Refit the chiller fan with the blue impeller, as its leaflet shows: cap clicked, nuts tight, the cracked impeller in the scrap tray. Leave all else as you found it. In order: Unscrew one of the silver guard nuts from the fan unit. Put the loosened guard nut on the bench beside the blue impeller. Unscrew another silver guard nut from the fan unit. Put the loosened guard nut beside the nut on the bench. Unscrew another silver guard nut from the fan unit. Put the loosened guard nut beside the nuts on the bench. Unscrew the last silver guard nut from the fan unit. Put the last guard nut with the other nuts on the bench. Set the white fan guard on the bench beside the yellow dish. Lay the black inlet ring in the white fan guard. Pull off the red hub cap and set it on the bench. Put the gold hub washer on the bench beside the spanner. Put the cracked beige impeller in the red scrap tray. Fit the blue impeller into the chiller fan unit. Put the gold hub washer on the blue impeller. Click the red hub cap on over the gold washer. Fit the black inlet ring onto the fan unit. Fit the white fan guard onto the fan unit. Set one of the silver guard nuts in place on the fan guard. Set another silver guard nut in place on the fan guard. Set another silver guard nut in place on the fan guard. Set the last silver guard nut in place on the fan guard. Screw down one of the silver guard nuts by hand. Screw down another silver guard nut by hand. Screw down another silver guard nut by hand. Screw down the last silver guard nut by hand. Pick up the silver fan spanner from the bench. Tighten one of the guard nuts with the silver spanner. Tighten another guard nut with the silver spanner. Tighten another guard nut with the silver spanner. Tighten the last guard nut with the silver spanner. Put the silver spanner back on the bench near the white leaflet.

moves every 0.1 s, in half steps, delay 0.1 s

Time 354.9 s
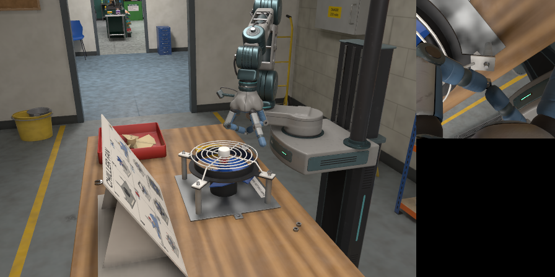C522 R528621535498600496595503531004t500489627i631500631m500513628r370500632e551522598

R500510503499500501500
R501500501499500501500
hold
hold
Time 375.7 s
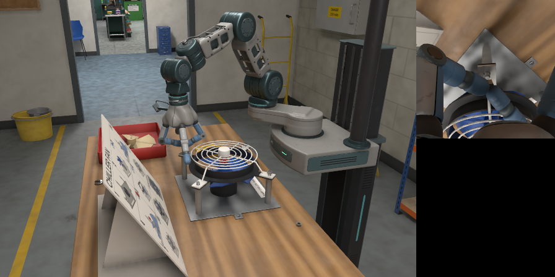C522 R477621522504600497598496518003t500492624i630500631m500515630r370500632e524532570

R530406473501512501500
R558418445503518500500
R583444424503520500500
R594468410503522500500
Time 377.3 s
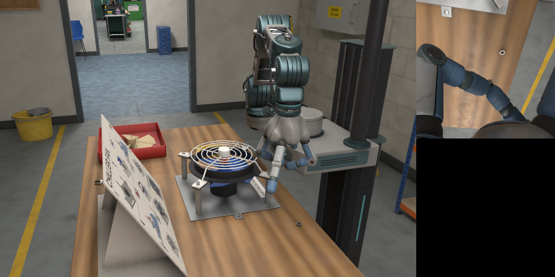C522 R550616455500600501590500457003t500492624i630500631m500515630r370500632e547535524

R551598452499518501500
R526616475499512501500
R507622493
R500608503e500544477
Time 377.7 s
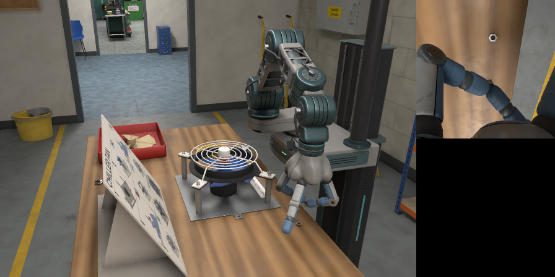C522 R558639448499600502586502449003t500492624i630500631m500515630r370500632e552544512

R496588504
R496562501
R499540501
R499518501
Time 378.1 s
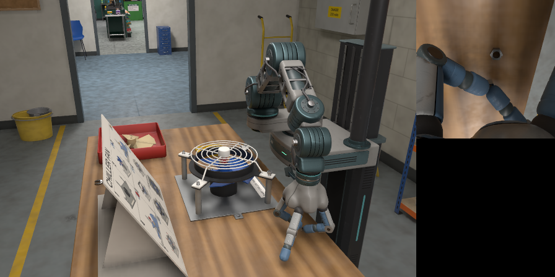C522 R557653448499600501586501449003t500492624i630500631m500515630r370500632e552550509

hold
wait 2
Rt500501500m500497498
Rt500500499m500500499
Rt500498500m500502500
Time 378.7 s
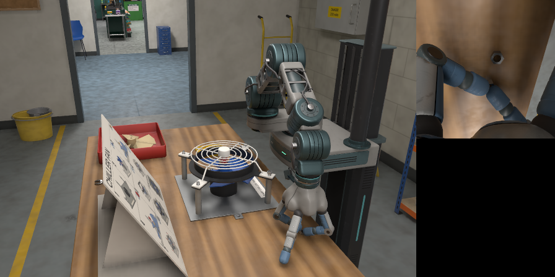C522 R557654448499600500586501449003t500492624i630500631m500515630r370500632e552551509

Rt500495500m500505500
Rt500494501i499500501m500504500r501500501
R500500500t500495502i497500504m500501499r503500503
Rt500496503i495500505r504500505
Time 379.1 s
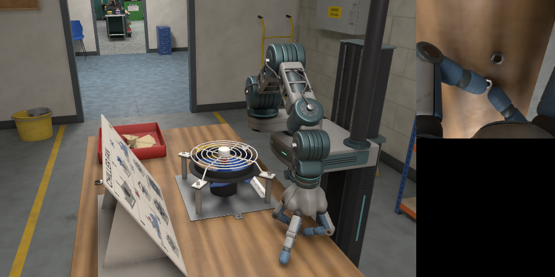C522 R557654448499600500586501449012t500487624i630500632m500518629r370500632e552551509

Rr504500504
R500488500i497500503m500499499
R500470500r503500503
R500456500i499500501r502500502
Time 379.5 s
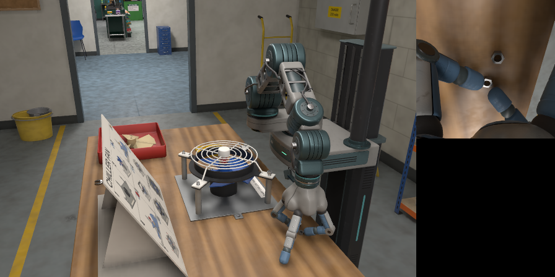C522 R557652448499600500586501449014t500484627i625500637m500517628r374500636e552549510

R500454500
R500464500t500499501i499500501
hold
R500496500
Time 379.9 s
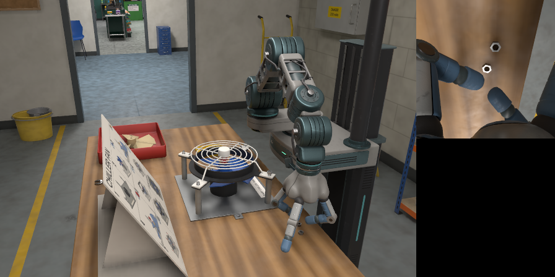C522 R557645448499600500586501449014t500484627i625500637m500517628r376500638e551546512

hold
hold
R503526500499502499500
R504552499
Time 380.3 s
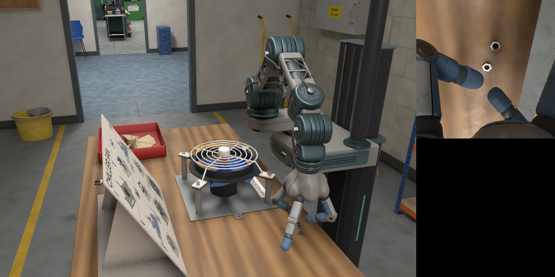C522 R557644448499600500586501449015t500483628i624500638m500517628r376500638e551547511

R503558500500502497500
R500546500
R499526501
hold
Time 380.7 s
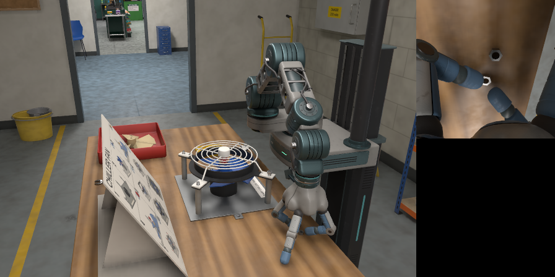C522 R558654447501600500585499448015t500483628i624500638m500517628r374500636e551551508

R499506501503500500500r505500504
Rr506500506
hold
Rt500505500m500494499r504500504
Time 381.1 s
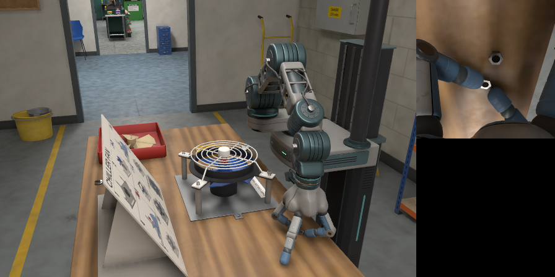C522 R558655448499600498585500448015t500483628i624500638m500517628r372500634e552551509

hold
Rt500505500
Rt500500499m500500499
Rt500502498i498500502m500497497r505500504
Ri495500505r506500506
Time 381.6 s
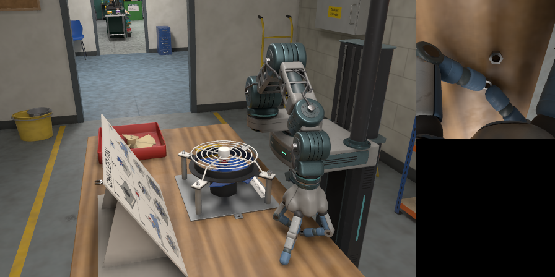C522 R558655448499600498585500448007t500487628i624500638m500513628r373500635e552550509

Ri494500505
Ri496500503
Ri498500502
Ri496500503r507500507
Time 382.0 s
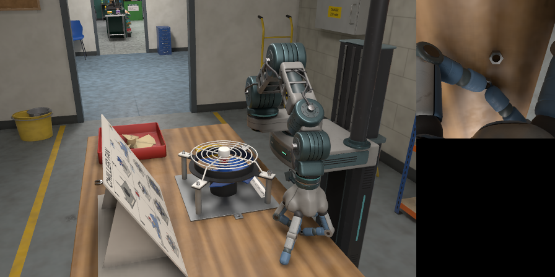C522 R558655448499600498585500448005t500488627i619500643m500512626r373500635e552550509

hold
hold
R500500503
R500496503t500502499i497500502m500497498r507500507
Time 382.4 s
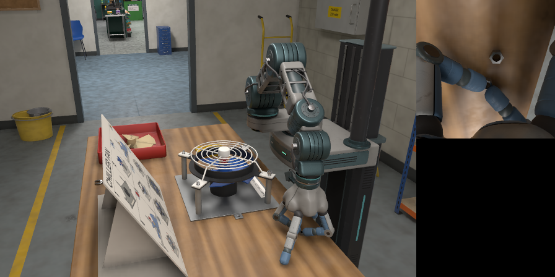C522 R557655447499600498585500448005t500488627i615500646m500512626r374500636e552550509

R500496503t500502498i496500503m500496498
Rt500503498i495500503r507500507
Ri495500503m500495496r507500506
Rt500504497i495500503m500494495r508500506
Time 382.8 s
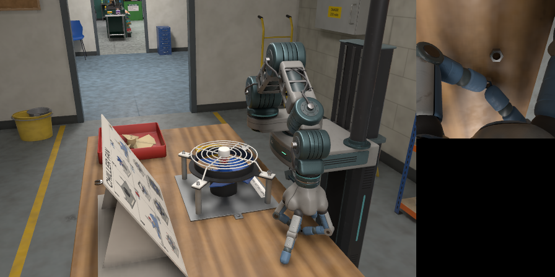C522 R557654447499600498585500448005t500488627i611500648m500512627r377500639e552550509

Ri495500503
Ri508500494r501500501
Ri508500494r503500503
Ri508500494r503500503
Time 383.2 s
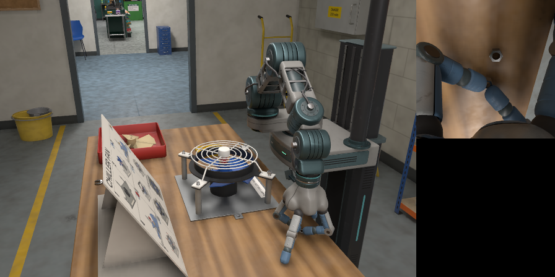C522 R558654448500600499585500448005t500488627i614500646m500512627r376500638e552550509

Ri508500494r503500503
Ri508500494r505500504
Ri507500494
Ri504500496
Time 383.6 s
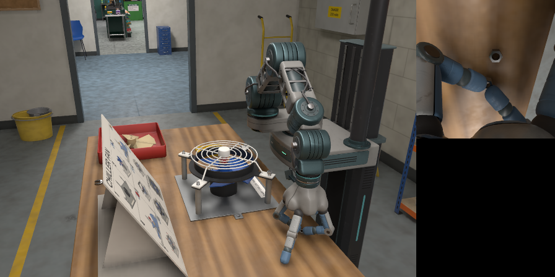C522 R558654448499600499585500448005t500488627i623500639m500512627r376500638e552550509

hold
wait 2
R500480503
R500454503
R500420500i503500497
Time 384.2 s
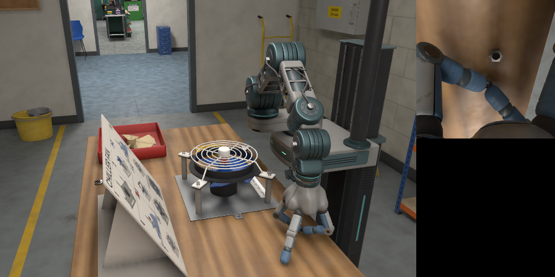C522 R558651448500600499585500448005t500488627i625500637m500512627r379500641e552548510

R500396500r502500502
R497382503501498499500
R490380510501494499500r500500501e490466538
R466392531501488499500r498500499
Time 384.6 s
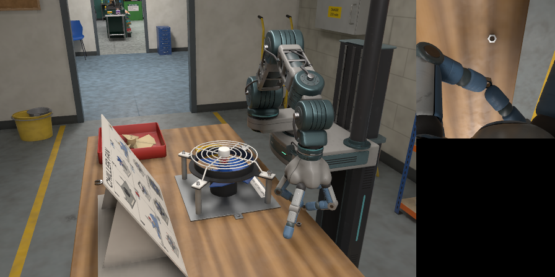C522 R557629448501600499586499449005t500488627i628500634m500512627r382500643e550539518

R440410553500482500500r497500497
R423430570500480500500
R416446580501478499500
R410460583501478499500
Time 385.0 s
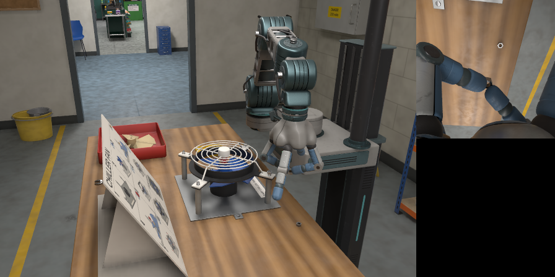C522 R544611460501600499592499460005t500488627i628500634m500512627r379500641e544532534

R407468586500480497500
R407474586499480499500
R407478586500480500500
R407484586500480500500
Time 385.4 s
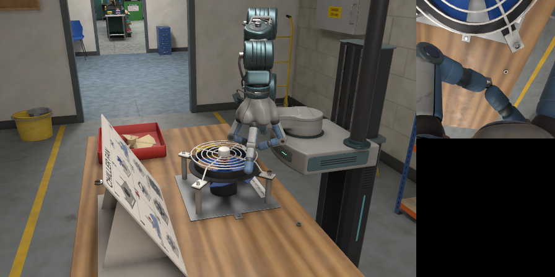C522 R527606476502600498596497473005t500488627i628500634m500512627r379500641e539528547

R407488586500480500500
R407494588500480500500
R406498587500480500500
R407506586500478500500
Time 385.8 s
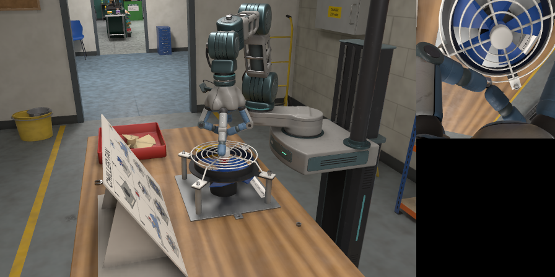C522 R507603494503600498599497489005t500488627i628500634m500512627r379500640e535526560

R407514586499478499500
R412526584499480499500
R415540579500480500500
R435556559499480501500e470522518
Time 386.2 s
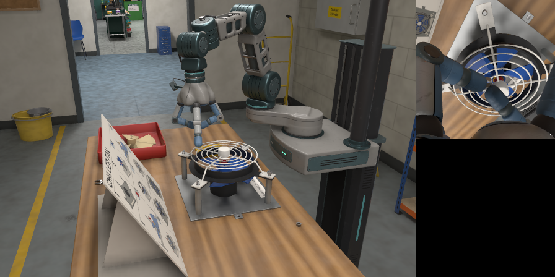C522 R488606512505600497600495505005t500488627i628500634m500512627r379500640e530527569

R457568539499482501500
R480566520499488501500
R494554506
R501530499
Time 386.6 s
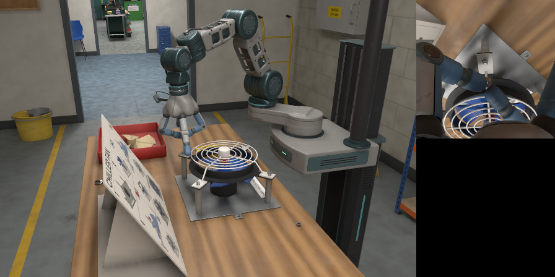C522 R477620522506600497598495518005t500488627i628500634m500512627r379500640e523532570

hold
R500500500
hold
hold
R501514499501502501500
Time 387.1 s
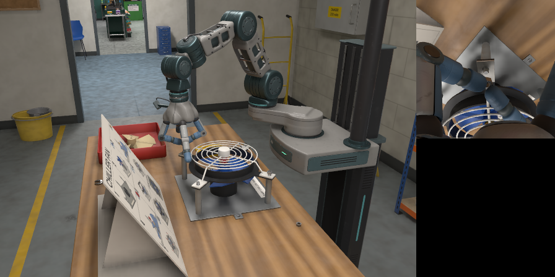C522 R477623522505600497598496518005t500488627i628500634m500512627r379500640e523532570

R501528499
R501522499
hold
hold
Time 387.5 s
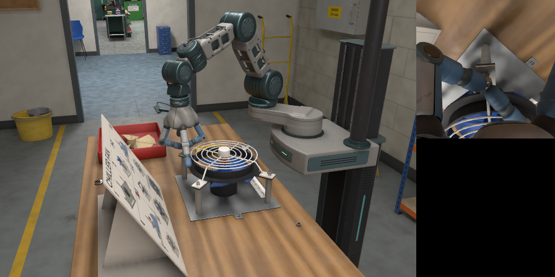C522 R477627522504600498598496517005t500488627i628500634m500512627r378500640e523533569

hold
hold
R500502500
R500504500500498500500
R500506500
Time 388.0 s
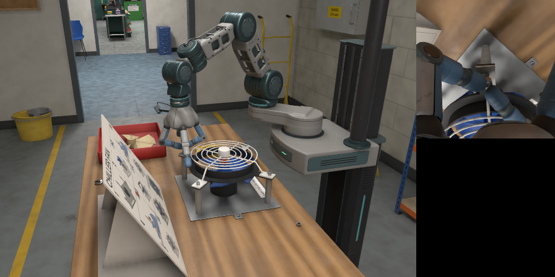C522 R478627522504600497598496517005t500488627i628500634m500512627r378500640e523533569

R500506500
R500506500
R500506500
R500506500
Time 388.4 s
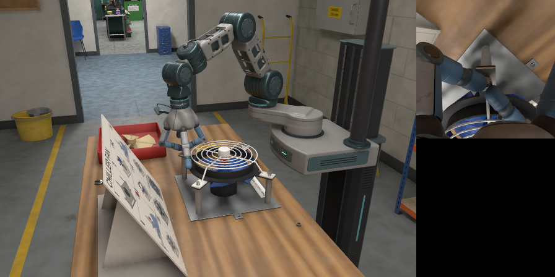C522 R477628522504600498598496518005t500488627i628500634m500512627r378500640e522534569

R501506501
R501506501
hold
R500500500
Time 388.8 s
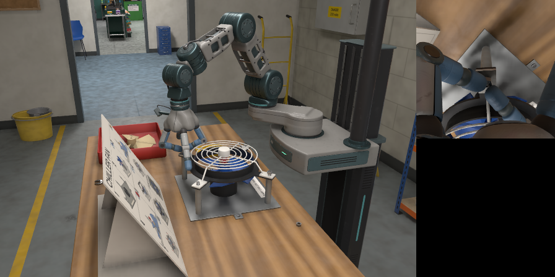C522 R478629522504600497598496518005t500488627i628500634m500512627r378500640e522534568

R500498500
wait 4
R501496501r498500498
Rt500502499m500497498r499500499
Rt500499500m500501500r501500500
Rt500497500m500503500r501500501
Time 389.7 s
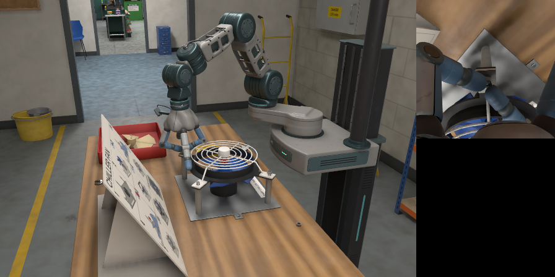C522 R478629522504600498598496518005t500488628i628500634m500512628r377500640e522534568

Rt500496499m500505500
Ri499500501m500504500
Rt500498500i498500502r499500499
Ri497500503r498500498
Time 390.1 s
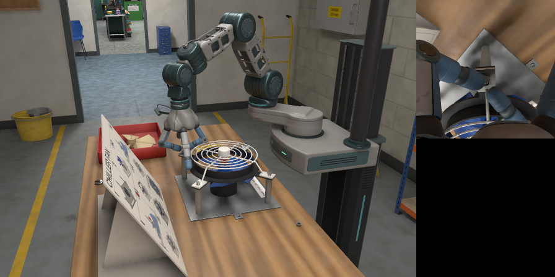C522 R478628522504600498598496518012t500485627i628500634m500516628r378500640e522534569

R500498500
R500478500i498500502
R500450500
R507420493500504500500
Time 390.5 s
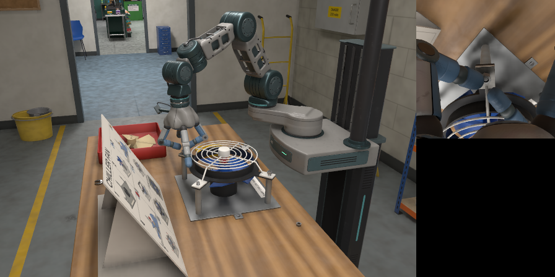C522 R478625522504600497598496518013t500484627i625500637m500516628r377500639e523533569

R520400483500510500500
R546404464501516499500
R571424441503520500500
R591448424503522500500
